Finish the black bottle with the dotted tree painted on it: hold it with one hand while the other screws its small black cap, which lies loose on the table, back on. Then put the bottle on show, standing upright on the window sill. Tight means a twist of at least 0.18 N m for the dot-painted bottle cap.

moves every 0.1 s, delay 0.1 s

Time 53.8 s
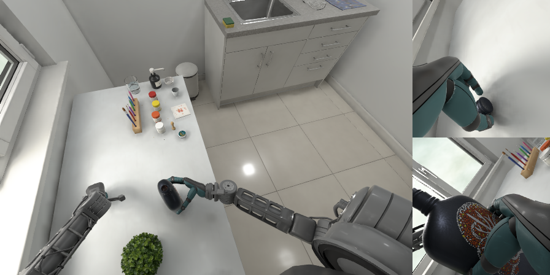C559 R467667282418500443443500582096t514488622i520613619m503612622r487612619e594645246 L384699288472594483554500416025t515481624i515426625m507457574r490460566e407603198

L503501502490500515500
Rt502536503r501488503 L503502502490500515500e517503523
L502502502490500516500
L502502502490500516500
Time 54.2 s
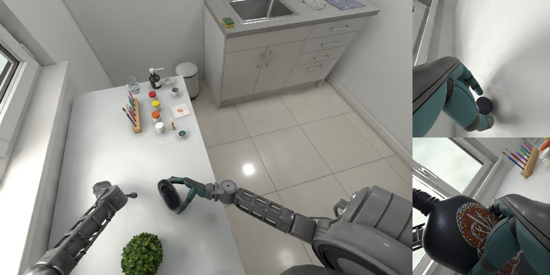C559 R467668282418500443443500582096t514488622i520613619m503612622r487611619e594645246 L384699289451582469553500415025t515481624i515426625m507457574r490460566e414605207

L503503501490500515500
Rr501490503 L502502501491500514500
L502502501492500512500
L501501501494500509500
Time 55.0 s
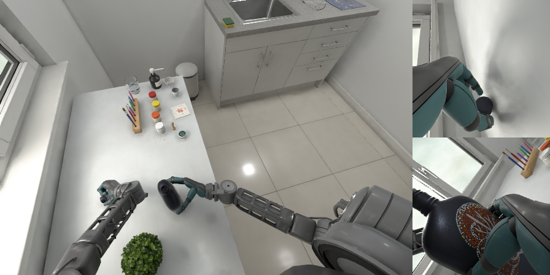C559 R467668282418500443443500582096t514487622i520612619m503611622r487611619e594645246 L384700289432559457553500415025t515481624i515426625m507457574r490460566e428611219

Lt500495500i500505500
hold
L499499500t500495500i500505500
Lt500496500i500505500
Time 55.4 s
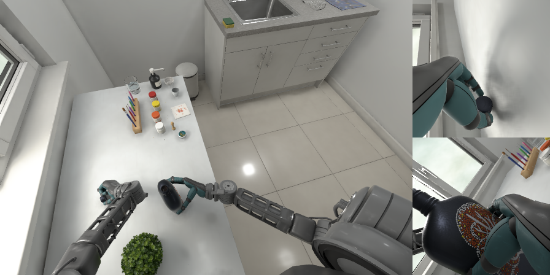C559 R467668282418500443443500582096t514487622i520612619m503611622r487611619e594645246 L384700289432559457553500415019t515477624i515430625m507457574r490460566e428611219

Lt500496500i500505500
Rt500537502 Lt500496500i500505500
Lt500499500i500502500
Lt501495499i501505499m500500499r500500499
Lt501491497i502510497m500500497r500500497
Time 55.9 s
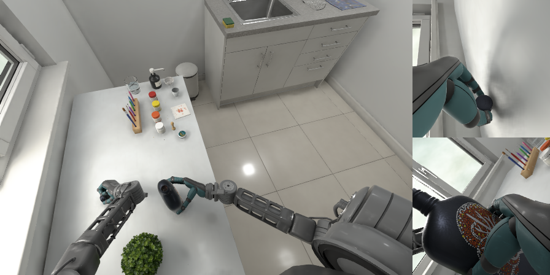C559 R467668282418500443443500582096t514487622i520613619m503612622r487611619e594645246 L384699289432559457553500415015t515474625i515433626m507457574r490460566e428611219

Lt501489497i502511497
Lm500500497r500500497
Lt501488498i501511497m500500497r500500497
Lm500500497
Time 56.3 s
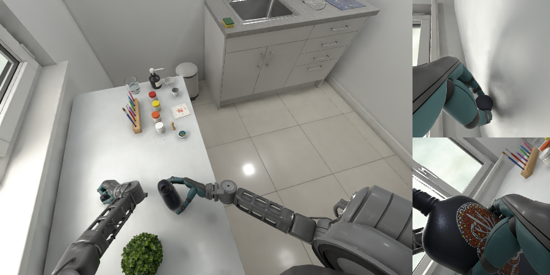C559 R467668282418500443443500582096t514488622i520613619m503612622r487611619e594645246 L384699289432559457553500415013t515473624i516434625m507457571r490460563e428611219

Lm500500497r500500497
L499499500501500498500
L499497500504500495500m500500497r500499497
L498495499506500491500
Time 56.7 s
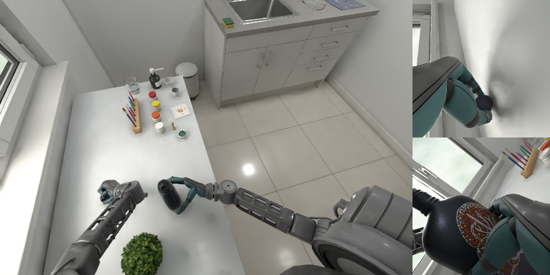C559 R467668282418500443443500582096t514488622i520613619m503612622r487611619e594645246 L384699289432560457553500415013t515473624i515434625m507456567r490460559e427611218

L498493499508500487500m500500497r500499498e473485484
L497492499509500485500e472483482
L497493500510500484500m500499498r500499499
L498494499510500484500
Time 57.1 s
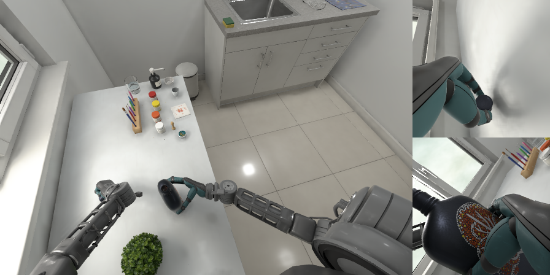C559 R467667282418500443443500582096t514488622i520613619m503612622r487611619e594645246 L384697288444575465553500415013t515473624i515434625m507456564r490458557e417605212

L498496498510500484500
L497498499510500485500
L497499499510500485500
L497499498510500484500
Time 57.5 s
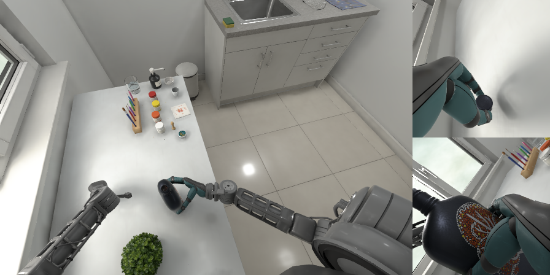C559 R467667282418500443443500582096t514488622i520613619m503612622r487611619e594645246 L384696288464590477553500415013t515473625i515434625m507455563r490458556e409602202

L496499498510500484500
Rm501482503r501488503 L496499498510500484500e491496483
L497500499510500484500
L497500499510500484500
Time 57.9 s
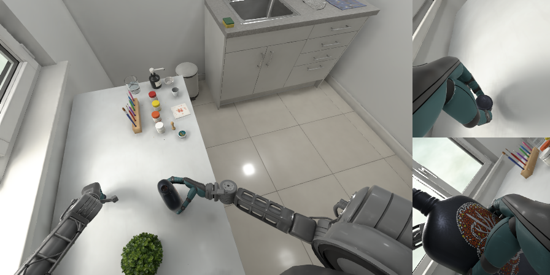C559 R467667282418500443443500582096t514488622i520613619m503612622r487611619e594645246 L383696288487599491553500415013t515473624i515434625m507455563r490458556e404601193

L497500498510500484500
L497501497510500485500
L498501498510500485500
L497501499509500485500e500502494
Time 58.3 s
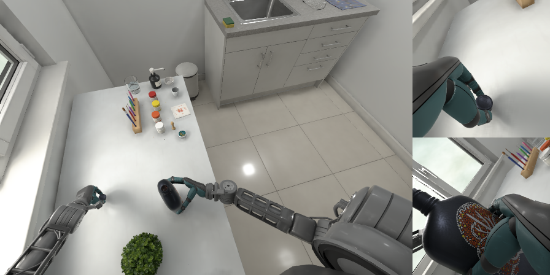C559 R467667282418500443443500582096t514488622i520613619m503612623r487611619e594645246 L383696288511599506553500415013t515473624i515434625m507455563r490458556e402600188

L497500500509500486500e504512490
L498501499509500486500
L498504498509500485500
L497507499510500485500
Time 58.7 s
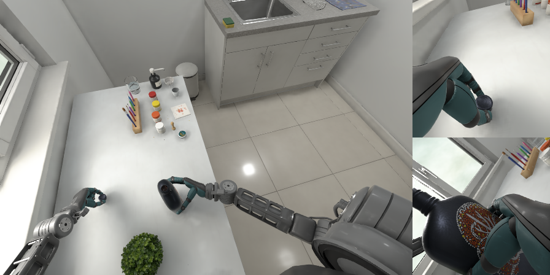C559 R467667282418500443443500582096t514488622i520613619m503612623r487611619e594645246 L383696288531593520554500416013t515473624i515434625m507455563r490458556e404605184

L498510499509500487500
L499511499507501490500t501491498i501508498r500499499
L500506500504501495500t500497499i500503499r500500499
Lt500501500i500499500r500501500
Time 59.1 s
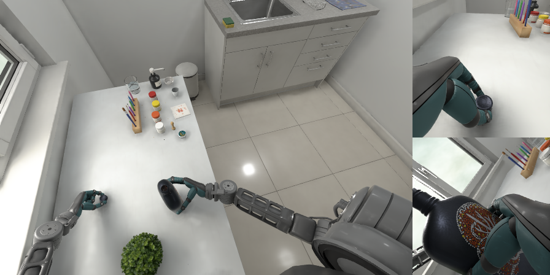C559 R467667282418500443443500582096t514488622i520613619m503612623r487611619e594645246 L382700288549582530554499416013t515473624i515434625m507455563r490457556e412617185

Lt500503500i500497500r500501501
L499500500t500505500i500495500r500500501
Lt500508500i500492500m500501505r500501504
Lt500505500i500495500m500502507r500501505
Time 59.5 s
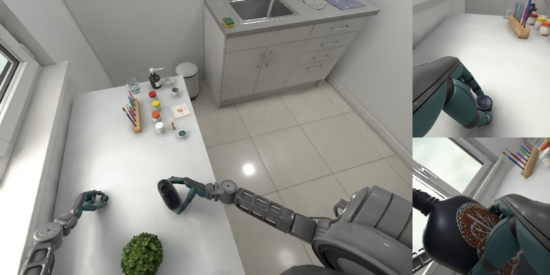C559 R467667282418500443443500582096t514488622i520613619m503612623r487611619e594645246 L383700287550581531553500415018t515476625i515431625m507455563r490458557e412618186

Lm500502507r500502506
L500498501t500504500i500496500m499500506r500501506
L500489501498500503500t500515500i500485500m499499504
L500481502495500507500m500499503
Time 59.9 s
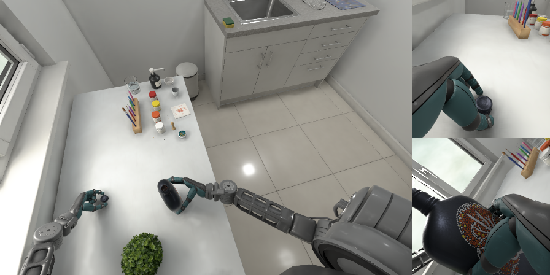C559 R467667282418500443443500582096t514488622i520613619m503612623r487611619e594645246 L383700288550581531553500415026t515482625i515425625m507458571r490460563e412618186

L501479501493500511500
L502482502492500512500
L503486501492500513500
L503489501492500513500
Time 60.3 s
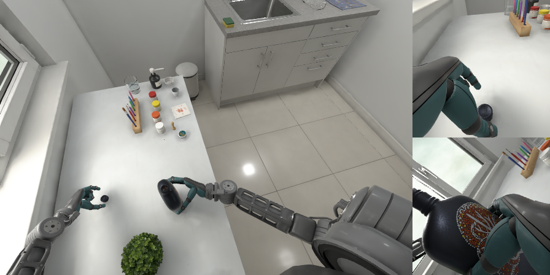C559 R467667282418500443443500582096t514488622i520613619m503612623r487611619e594645246 L383692288537590523553500415047t515496625i515411625m506457574r490460566e404606181

L503491501491500513500e491470510
L503492502491499513500e495480510
L502492502491499513500
L501492501492500513500
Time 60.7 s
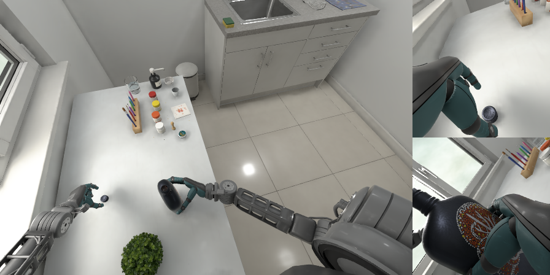C559 R467667282418500443443500582096t514488622i520613619m503612623r487611619e594645246 L383688288518598511553500415047t515496624i515411625m507457574r490460566e399594185

L501492502493500512500
L501494502495499509500
L501496502497500505500
hold
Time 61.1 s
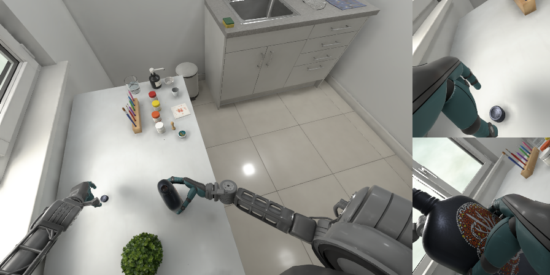C559 R467667282418500443443500582096t514488622i520613619m503612623r487611619e594645246 L383685288501600501554500416047t515496624i515411625m507457574r490460566e399593187

hold
hold
Li500499500m500500501
Lt500503500i501495500m499499512r500501505
Lt500509500i504490500m498488533r499498527
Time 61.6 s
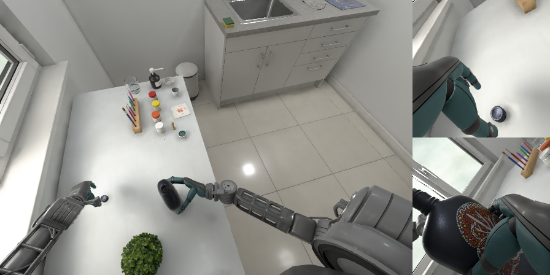C559 R467667282418500443443500582096t514488622i520613619m503612623r487611619e594645246 L383685288500600500553500415048t515496624i515410625m506457575r490460566e399592188

Lt500514499i505489500m498458547r498472551
Lt500512499i505489499m498446538r498443549
Lm500456517r499442527
Lt500503499m500473502r500466506
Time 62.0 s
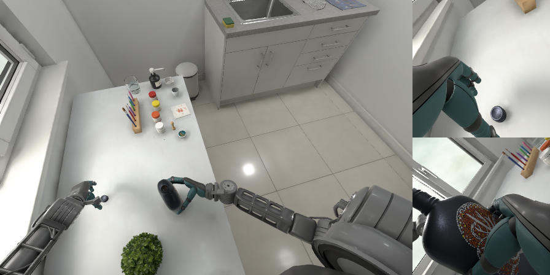C559 R467667282418500443443500582096t514488622i520613619m503612623r487611619e594645246 L383685288500600500553500415091t515510624i521396625m504412626r488422622e399592188

Lr500483498
Lr499490498
hold
hold
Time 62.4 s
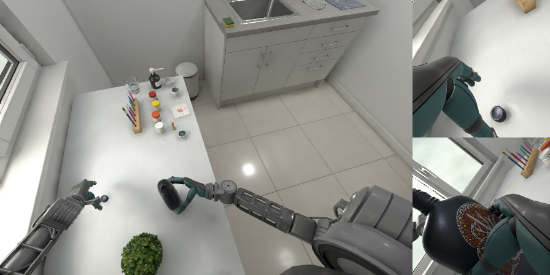C559 R467667282418500443443500582096t514488622i520613619m503612623r487611619e594645246 L383685288500600500553500415096t515512623i521395624m504394626r488394622e399592188

L499504500t500483502i500511501m500511500r500512500
L499509501i500512501
L500511502t500485501i500513500m500511500r500512500
L500511502t500490500i500511500m500511500r500512500
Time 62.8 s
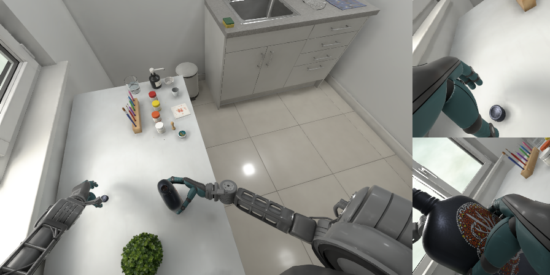C559 R467667282418500443443500582096t514488622i520613619m503612623r487611619e594645246 L383687288500600500553500415078t515498625i521406626m504404626r487404622e400594188

L500512501t500490500i500512500m500512500r500512500
L500512501t500495500i500506500m500512500r500511500
L499512501t500497500i500505500m500505500r500505500
L500512501t500498500i500503500m500504500r500503500
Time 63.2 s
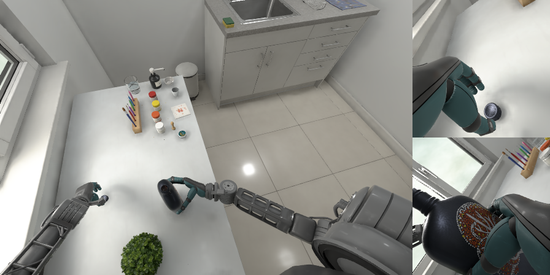C559 R467667282418500443443500582096t514488622i520613619m503612623r487611619e594645246 L383693289500600500553500415056t515488625i521418625m504418626r487418622e401597190

L500510501
L500508501i500502500e503502506
L499508500t501489498i500507499m500504499
L499507501t500496499i500503499m500502499
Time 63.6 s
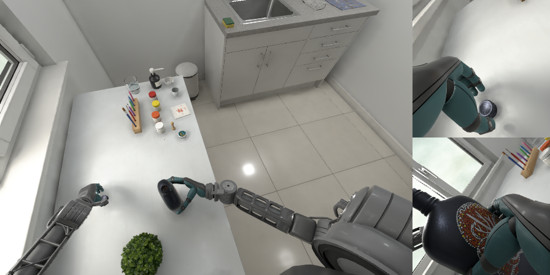C559 R467668282418500443443500582096t514488622i520613619m503612623r487611619e594645246 L383697289500600500553500415051t515486625i521421625m504420626r487420622e403599192

L500506500t500501500i500498500m500499500
L500504500
Ri501479505r501487504 L499504500m500499500
L499504501
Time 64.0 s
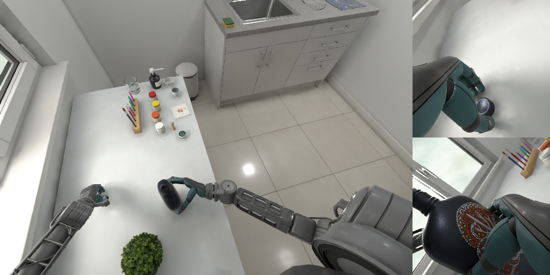C559 R467668282418500443443500582096t514488622i520613619m503612623r487611619e594645246 L383700289500600500553500415049t515485624i521421625m504421625r487420622e404600193

L500503501t500501500
L500503500
Rr501486504
hold
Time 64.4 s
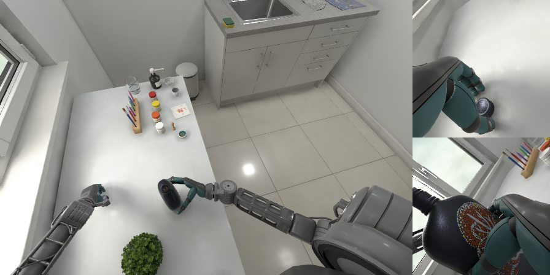C559 R467668282418500443443500582096t514488622i520613619m503612623r487611619e594645246 L383700289500600500553500415050t515486624i521420625m504421625r487420622e405601194

hold
L501501499t500495500i500505500m500504500r500505500
L502499499
Lt500495500i500505500m500504500r500505500
Lt500496500i500505500m500504500r500505500
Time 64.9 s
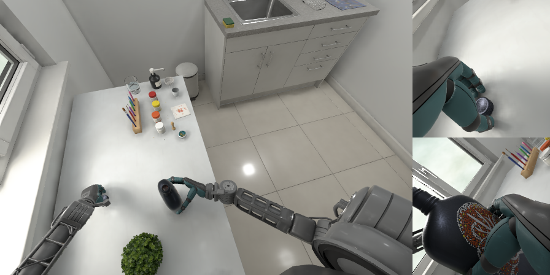C559 R467668282418500443443500582096t514488622i520613619m503612623r487611620e594645246 L383700289500600500553500415043t515482624i521425625m504424625r487424622e404601193

Lt500496500i500505500m500504500r500505500
Lt500496500i500505500m500504500r500505500
Lt500496500i500505500m500504500r500505500
Lt500496500i500505500m500504500r500505500
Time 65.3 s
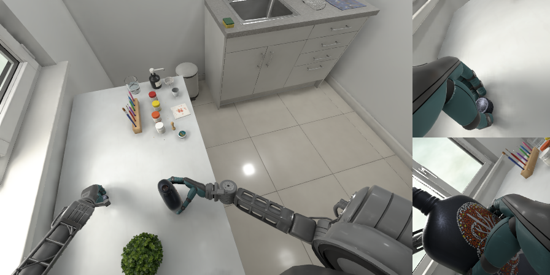C559 R467668282418500443443500582096t514488622i520613619m503612623r487611620e594645246 L383700289500600500553500415033t515478624i521430625m504429625r487430622e404601193

Lt500495500i500505500m500504500r500505500
Lt500495500i500505500m500504500r500505500
Lt500498500i500503500m500504500r500505500
Lt500501500i500500499m500502501r500505500
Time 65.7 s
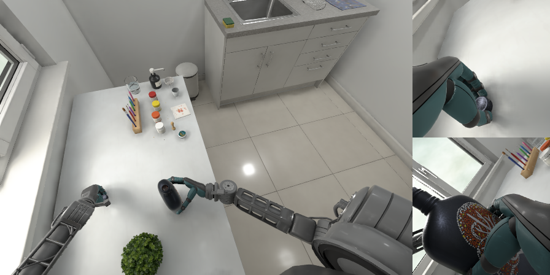C559 R467668282418500443443500582096t514488622i520613619m503612623r487611620e594645246 L383700289500600500553500415025t515474625i521435626m504434625r487436622e404601193

Lt501488497i500506498m500502499r500503500
Lt502477493i499512496m500504498
Lt503469489i499516495m500507497
L500498501t503472490m500508497
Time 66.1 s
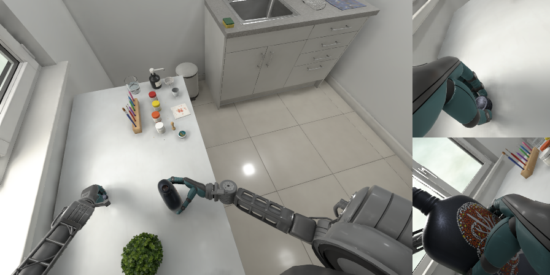C559 R467668282418500443443500582096t514488622i520613619m503612623r487611620e594645246 L383700289500600500553500415022t515472624i521436625m504434625r487440622e404601193

L500486501i499518494m501509496
L500472500t502475491
L502460499500499500500e486477487
L507453499500498500500e486474486
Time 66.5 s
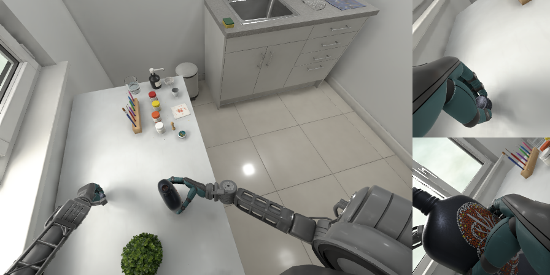C559 R467668282418500443443500582096t514488622i520613619m503612623r487611620e594645246 L384692289500600500554500416021t515471624i521436625m504434625r487440622e402598191

L512450498500498500500e488475485
L515450497500497500500e490476485
L518450496499496499500
L520451496499496499500
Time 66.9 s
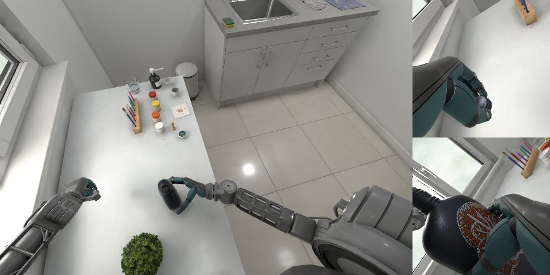C559 R467668282418500443443500582096t514488622i520613619m503612623r487611620e594645246 L389670288499600501557501418021t515471624i521436625m504434625r487440622e397587184

L522452496500495500500
L522453495500495500500e496480494
L522452495500496500500e497479497
L522452495499496500500e498479499
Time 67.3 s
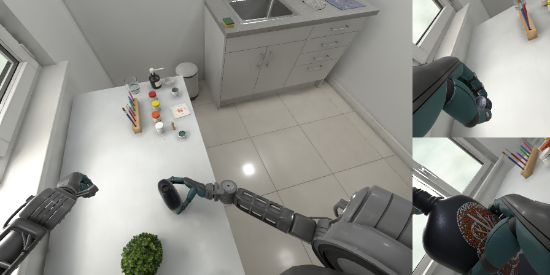C559 R467667282418500443443500582096t514488622i520613619m503612623r487611620e594645246 L398649286500600500563501422021t515471624i521436625m504434625r487440622e394578180

L525455495499495499500
L529458494500494499500
L536466492500494500500
L543474491500494500500e503488512
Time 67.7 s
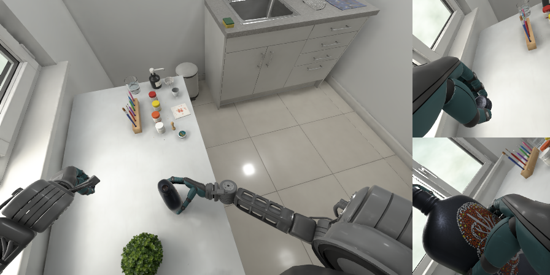C559 R467667282418500443443500582096t514488622i520613619m503612623r487611620e594645246 L410630283500600501569500428021t515471624i521436625m504434625r487440622e394571179

L548484490500494500500e503491517
L550492489499494500500e505497523
L551498489499494500500e508499529
L552500489500494499500e509501530
